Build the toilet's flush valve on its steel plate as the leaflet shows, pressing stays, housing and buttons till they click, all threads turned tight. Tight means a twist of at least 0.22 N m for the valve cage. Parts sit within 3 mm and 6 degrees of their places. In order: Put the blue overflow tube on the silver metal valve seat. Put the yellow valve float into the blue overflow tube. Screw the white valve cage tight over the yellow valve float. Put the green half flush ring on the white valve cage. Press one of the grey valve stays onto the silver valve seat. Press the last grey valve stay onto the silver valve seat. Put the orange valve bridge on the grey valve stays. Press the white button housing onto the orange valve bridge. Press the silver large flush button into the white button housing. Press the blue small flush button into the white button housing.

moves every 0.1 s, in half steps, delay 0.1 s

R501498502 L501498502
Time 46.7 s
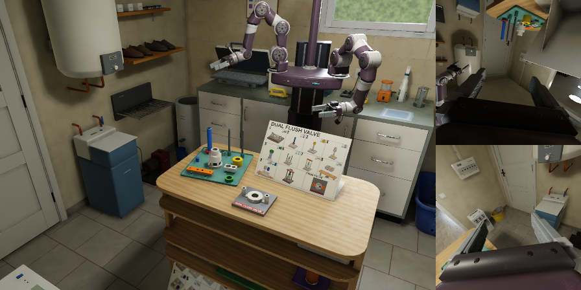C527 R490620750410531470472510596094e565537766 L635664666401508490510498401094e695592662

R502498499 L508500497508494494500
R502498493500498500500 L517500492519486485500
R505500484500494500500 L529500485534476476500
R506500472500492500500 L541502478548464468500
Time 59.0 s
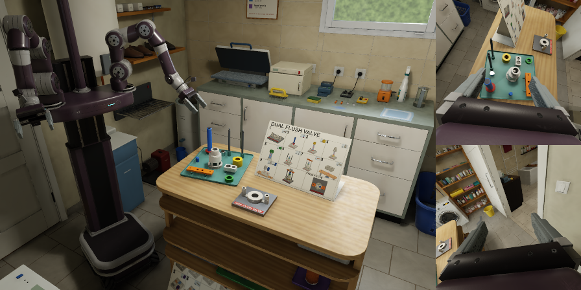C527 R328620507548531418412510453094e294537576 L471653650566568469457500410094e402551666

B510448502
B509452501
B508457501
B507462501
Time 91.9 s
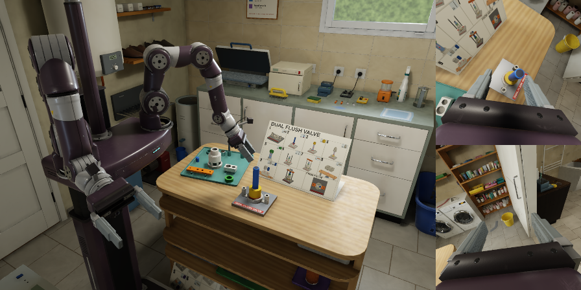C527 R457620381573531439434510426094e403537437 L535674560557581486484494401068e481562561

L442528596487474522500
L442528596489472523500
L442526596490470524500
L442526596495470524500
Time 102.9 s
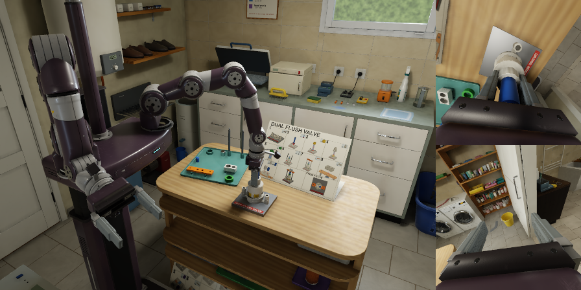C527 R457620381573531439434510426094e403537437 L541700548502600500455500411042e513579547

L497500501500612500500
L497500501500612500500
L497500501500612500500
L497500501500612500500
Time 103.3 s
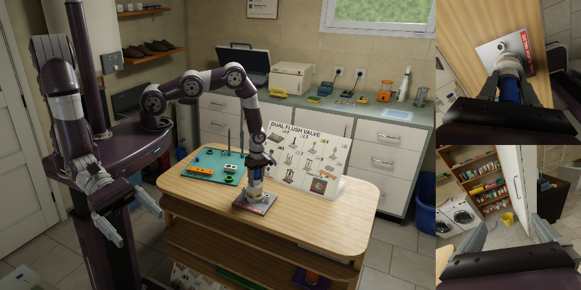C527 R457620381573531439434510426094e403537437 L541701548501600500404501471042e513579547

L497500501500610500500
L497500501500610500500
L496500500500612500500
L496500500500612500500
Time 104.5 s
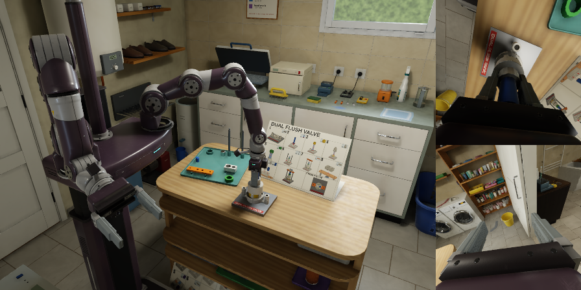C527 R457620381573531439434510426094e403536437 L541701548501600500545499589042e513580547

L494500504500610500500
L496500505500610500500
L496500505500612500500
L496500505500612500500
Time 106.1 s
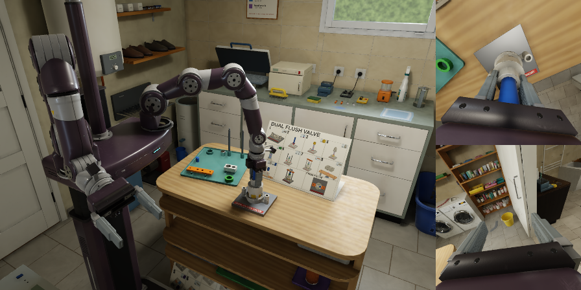C527 R457620381573531439434510426094e403537437 L541702548501600500533500406055e513580547

hold
L498498499500476500500
L498498499500434500500
L498496499500404500500
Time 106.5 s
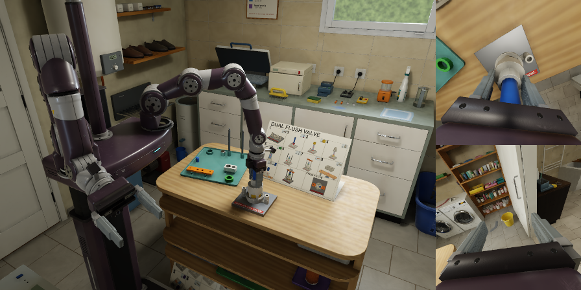C527 R457620381573531439434510426094e403537437 L541702548501600500545499410055e513581547

L498496499500394500500
L498498499500390500500
L496498498500392500500
L496498498500394500500
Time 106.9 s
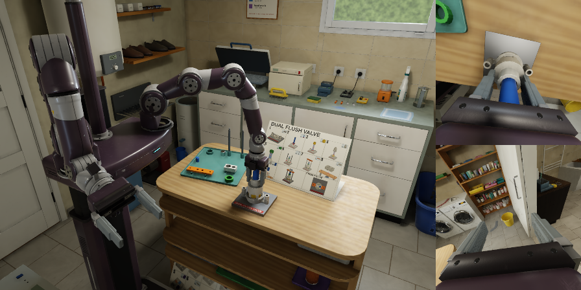C527 R457620381573531439434510426094e403537437 L541702548501600500594499467055e513580547

L498498499500392500500
L498498499500392500500
L498496499500390500500
L497496501499392502500
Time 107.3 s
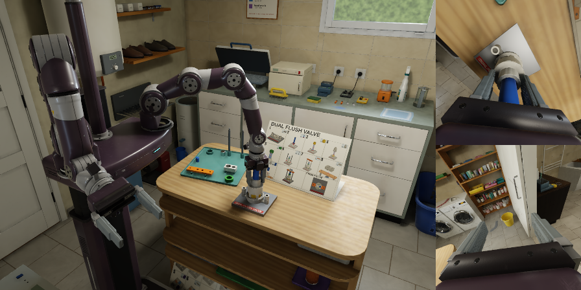C527 R457620381573531439434510426094e403537437 L541701548502600500594499534055e513580547

L497498501499392502500
L497498501500392500500
L498498499500392500500
L498498499500392500500
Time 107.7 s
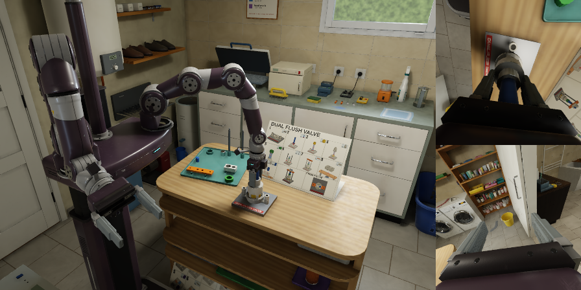C527 R457620381573531439434510426094e403537437 L541701548501600500533500594055e512580547

L498498499500394500500
L497498501500392500500
L499498502500392500500
L499498502500390500500
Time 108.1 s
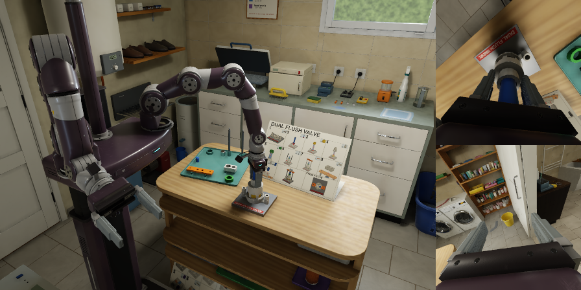C527 R457620381573531439434510426094e403537437 L541701548501600500457501590055e512580547

L498498499500392500500
L498498499500392500500
L498498499500392500500
L497498501500394500500
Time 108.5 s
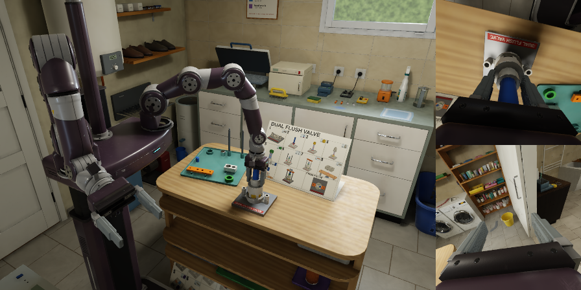C527 R457620381573531439434510426094e403537437 L541701548501600500406501533055e512580547

L497498501500392500500
L497498501500416500500
L498498499500456500500
hold
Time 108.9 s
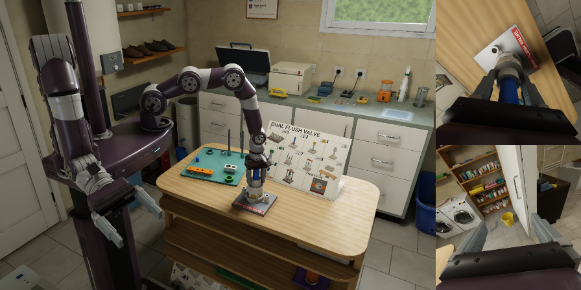C527 R457620381573531439434510426094e403537437 L541701548501600500405501468055e512580547

hold
hold
L497498501500500500460
L497498501500500500460
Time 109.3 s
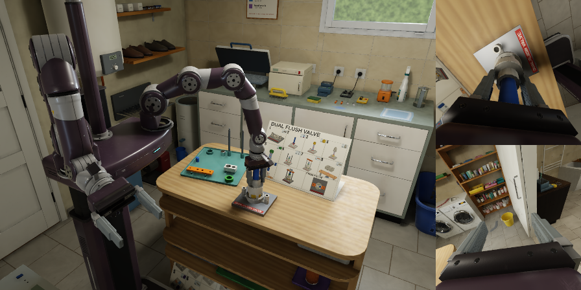C527 R457620381573531439434510426094e403537437 L541701548501600500406501466047e512580547

L497498501500500500460
L496498500500500500490
L496498500500524500490
L496498500498564499490
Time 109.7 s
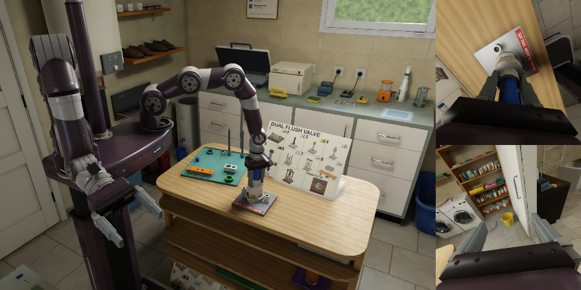C527 R457620381573531439434510426094e403537437 L541701548501600500404501472042e512580547

L496498500498594499500
L496498500498604499500
L496498500498606499500
Re500500500 L497498501498606499500e506500501
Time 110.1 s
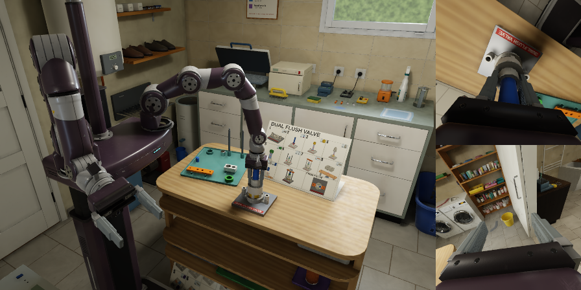C527 R457620381573531439434510426094e403536437 L541701548501600500409501542042e512581547

L497498501498604499500
L498498499498606499500
L498498499498606499500
L498498499498604499500
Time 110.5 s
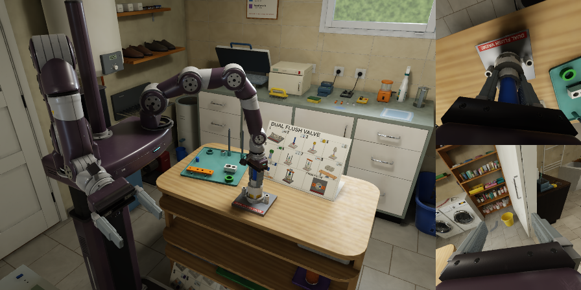C527 R457620381573531439434510426094e403537437 L541702548501600500455500589042e513580547

L498498499498606499500
L498498499498606499500
L496498498498604499500
L496498498498604499500
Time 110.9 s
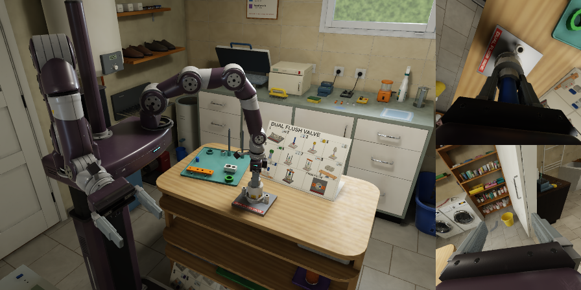C527 R457620381573531439434510426094e403537437 L541702548501600500538499592042e513581547

L496498498498604499500
L496498498498606499500
L496498498498606499500
L496498498500604500500
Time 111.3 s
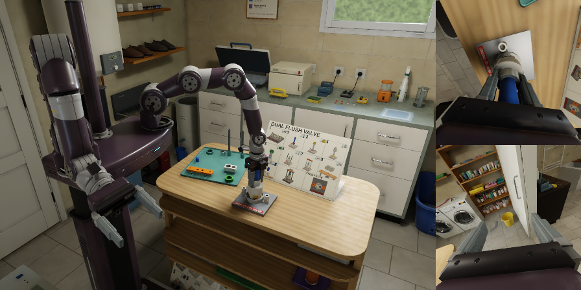C527 R457620381573531439434510426094e403537437 L541702548502600500591499541042e512581547

L496498498500606500500
L496498498500606500500
L496498498500590500500
L496498498500564500500
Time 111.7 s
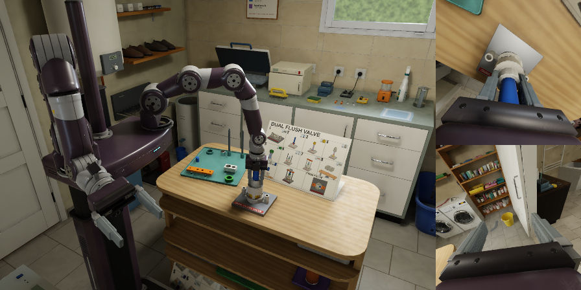C527 R457620381573531439434510426094e403537437 L541702548502600500597498477042e512581547

L496498500500546500500
L497498501500540500500
L497498501500530500500
hold
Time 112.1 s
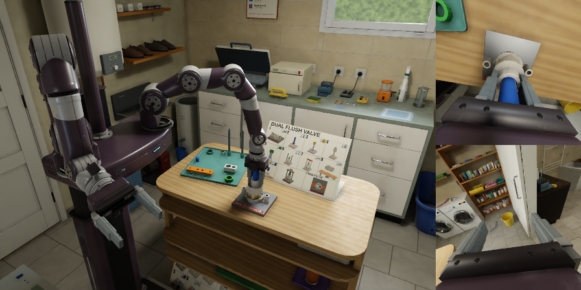C527 R457620381573531439434510426094e403537437 L541702548501600500585499447043e512581547

hold
hold
L497498501500530500500
L497498501500552500500
L497498501500544500500
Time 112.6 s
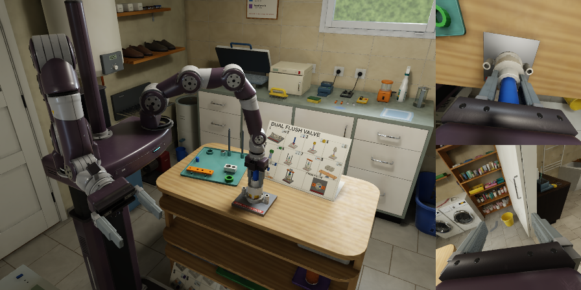C527 R457620381573531439434510426094e403537437 L541702548502600500581499441042e512581547

L496498498500522500490
L496498500500508500490
L497498501500504500490
hold
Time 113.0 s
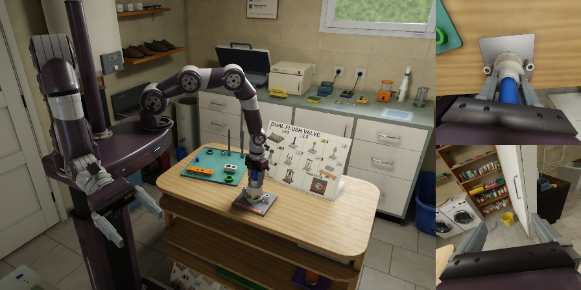C527 R457620381573531439434510426094e403537437 L541702548501600500569499427043e512581547

hold
L497498501500504500514
hold
L498498499
hold
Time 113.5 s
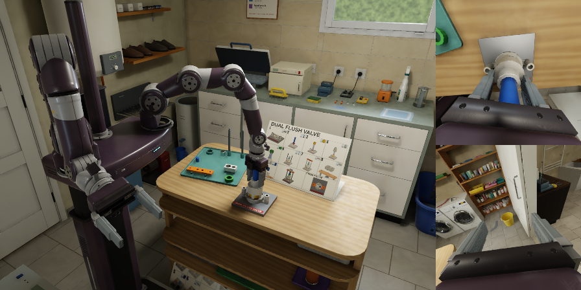C527 R457620381573531439434510426094e403537437 L541702548501600500568499427057e512581547

hold
hold
L497466501
L497432501
L497406501
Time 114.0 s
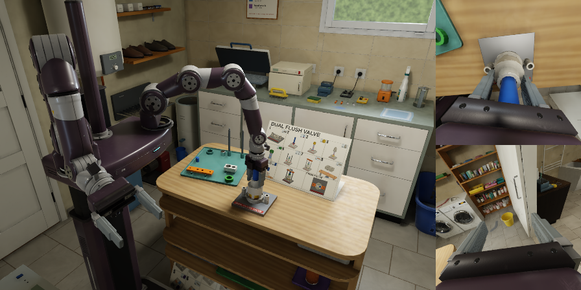C527 R457620381573531439434510426094e403537437 L541700548501600500568499426057e512579547

L497398501500498500500
L496400503500492500500
L495418506497482501500
L489454513494456499500
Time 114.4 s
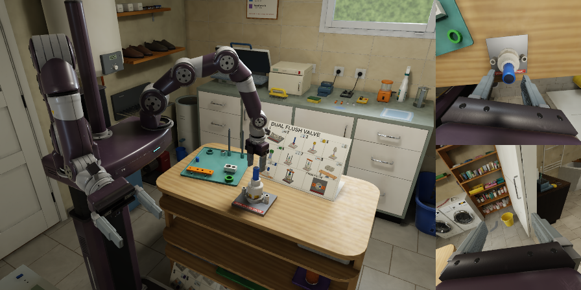C527 R457620381573531439434510426094e403537437 L540678548502600500570498429057e503560547

L487492518491428496495
L486514520487414494500
L483520521485412495500
L482520522484414497500
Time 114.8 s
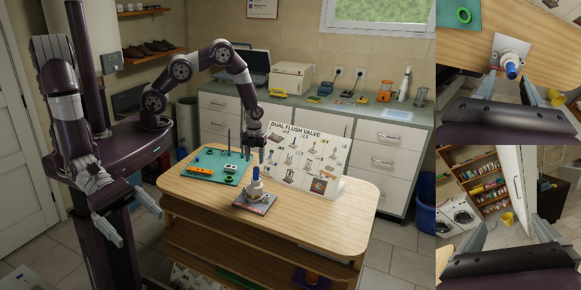C527 R457620381573531439434510426094e403537437 L538677552507600494596491473052e502559553

L482518522483412498500
L485518522483414498500
L483518521480414499500
L483518521479414501500
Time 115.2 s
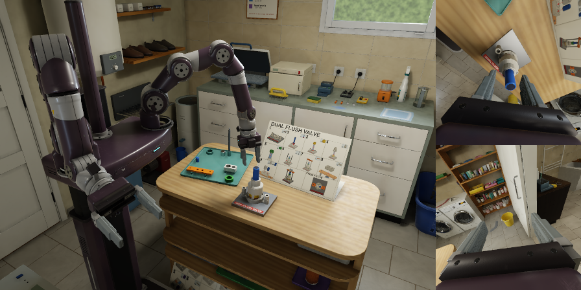C527 R457620381573531439434510426094e403537437 L535681556514598488593491536052e500562559

L484518523478416500500
L484518523475416501500
L484518523474416503500
L485518522473416505500
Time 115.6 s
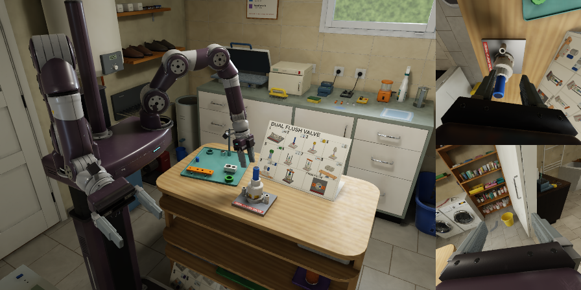C527 R457620381573531439434510426094e403537437 L533685561522596483561501580052e496565564

L485518522473416505500
L485518522471416504500
L484518523469418505500
L484518523469418505500
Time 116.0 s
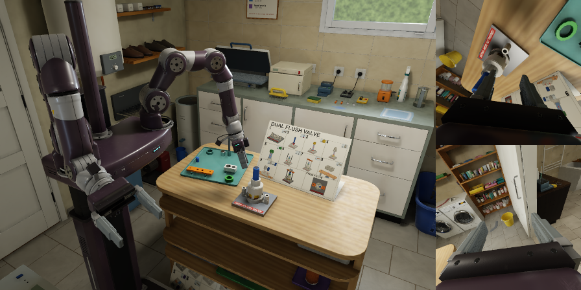C527 R457620381573531439434510426094e403537437 L529690566532592479496524597052e492572571

L486518524469418505500
L486518524470418503500
L483518525469418505500
L485518526468420502500
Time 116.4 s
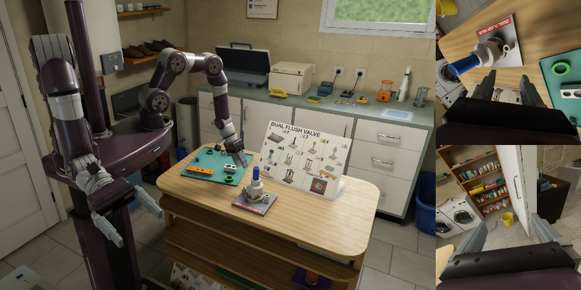C527 R457620381573531439434510426094e403537437 L526695571542589480443543570052e488577576

L484518528468418502500
L484520528466418501500
L484518528465420498500
L483518525463422498500
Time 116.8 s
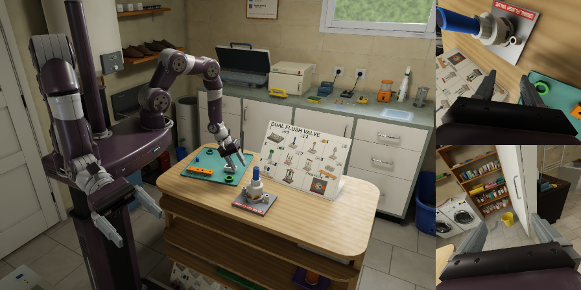C527 R457620381573531439434510426094e403537437 L524699577551585485416553513052e486582581

L485518526463422498500
L485520526462422495500
L484520528460422491500
L482518527458422490500
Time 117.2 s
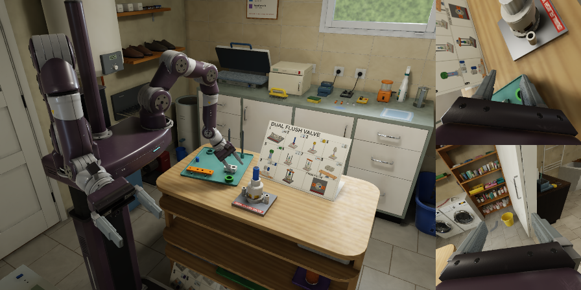C527 R457620381573531439434510426094e403537437 L521703582558581493424551459052e484587585

L482518527456424490500
L484518528455426487500e492538530
L484518528453426486500e484538519
Re500500500 L484518528454428484500e467536499
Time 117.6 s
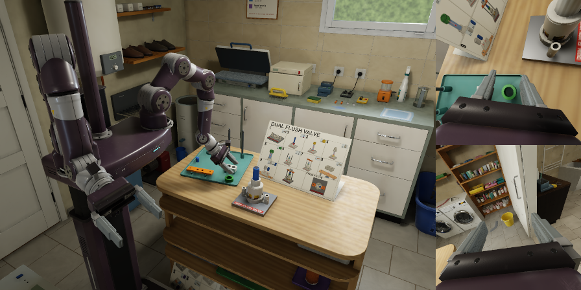C527 R457620381573531439434510426094e403537437 L517707589567574503471530409052e481597591

L483520525455432482500e461536488
Re504496493 L487522518467448486500e469536487
L490524511478468491500e480532490
Re501500498 L496514505491486496500e489518495
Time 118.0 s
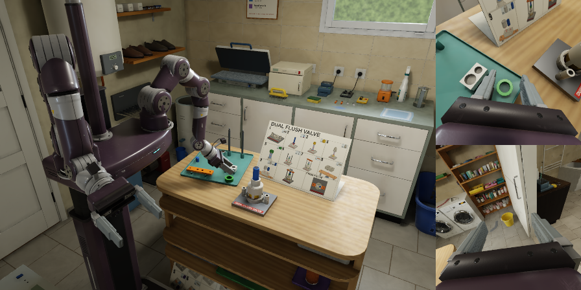C527 R456619381573531439434510426094e403536437 L515712594571569512514503401052e474604589

L497506501496494498500
L499498502500498500500
hold
L498502499
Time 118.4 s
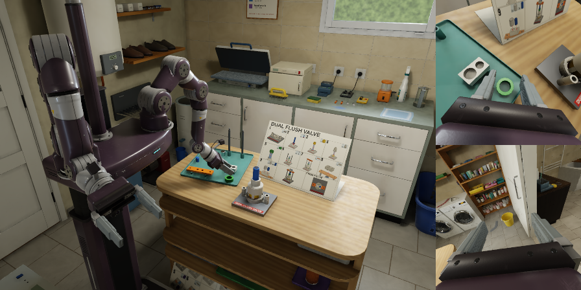C527 R457619381573531439434510426094e403537437 L514714595572569513518500402052e474605589

L498518499
L499536502501500503500
L499542502
Re501500498 L499538502e482538478
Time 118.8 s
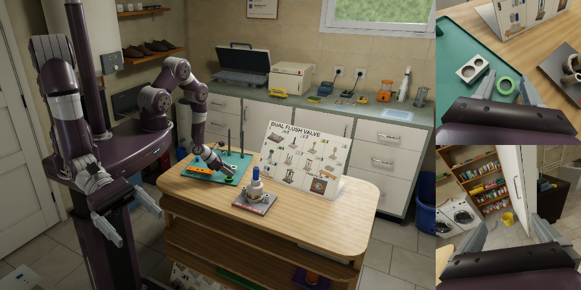C527 R457620381573531439434510426094e403537437 L514719595571569513518501402052e474611589

L496530498
L496520498
Re501500498 L496510498e495514493
L498504499
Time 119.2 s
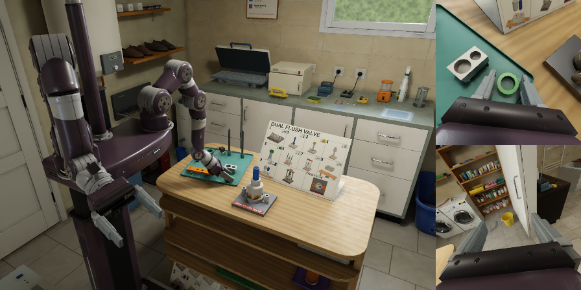C527 R457620381573531439434510426094e403537437 L514725595571569513518501402052e472616586

hold
hold
L498498499500500500460
L498498499500500500460
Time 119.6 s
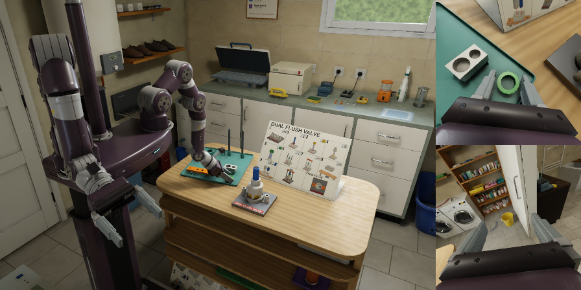C527 R457620381573531439434510426094e403537437 L514725595571570514518501402049e471617585

L500498500501500498490
L500498500501500498490
L498498499500500500490
hold
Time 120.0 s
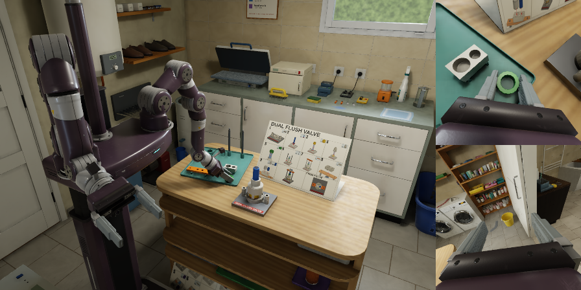C527 R457620381573531439434510426094e403537437 L514725595571569514518501402044e471617585

hold
hold
L500468500
Re501500498 L500434500e495436493
L500408500
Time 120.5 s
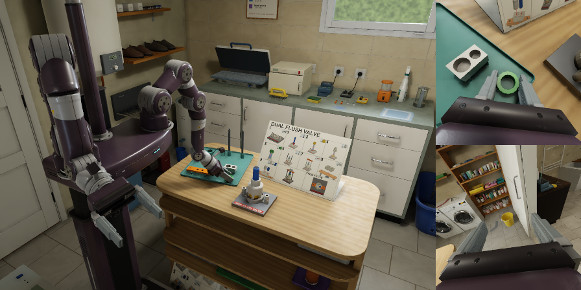C527 R457620381573531439434510426094e403537437 L514723595571569514518501402044e471615585

L502398496
Re499500502 L507394490e502396487
L514396480498502499500
L528406460499512497500
